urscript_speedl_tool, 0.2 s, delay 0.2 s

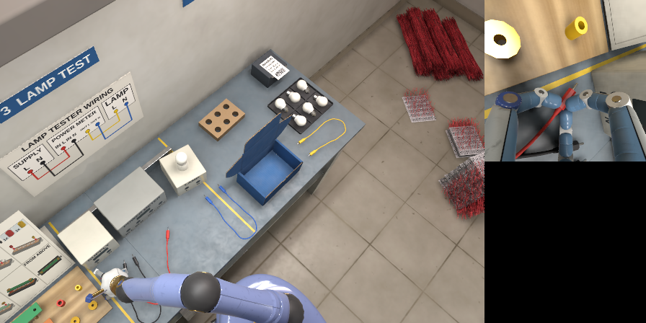R -379 1431 225, -50 83 26, 4 -28 96, 9, tips 0 -14 132, 8 5 129, -11 8 131. Base. Camera 1437, 6 90 44, 100 -7 0

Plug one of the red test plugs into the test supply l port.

speedl(in_tool([0.031, 0.019, -0.053, 0.00, 0.00, 0.00]), a=5)
rq_move(255)
set_thumb([0.000, -0.007, 0.003])
set_index([0.007, 0.008, 0.009])
set_middle([-0.013, 0.001, 0.011])
set_base([0.000, 0.000, 0.00])
